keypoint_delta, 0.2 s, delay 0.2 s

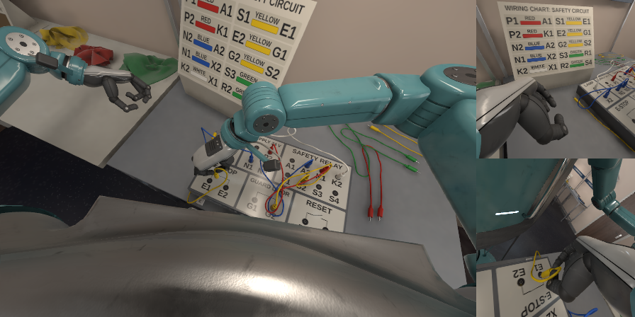R -64 395 154, -4 100 1, -97 -3 -24, 0, tips 17 36 106, 19 53 109, 7 44 63. L -281 354 344, 47 77 -43, -54 -14 -83, 9, tips 18 -29 107, 18 -64 107, 7 -44 74. Base. Camera 1354, 0 90 44, 100 0 0

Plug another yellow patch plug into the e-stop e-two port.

R524526479501500514494500506t502510495i502491494m500500500 L509477519448540536456536542t500500500i500500500m500500500 B500500500
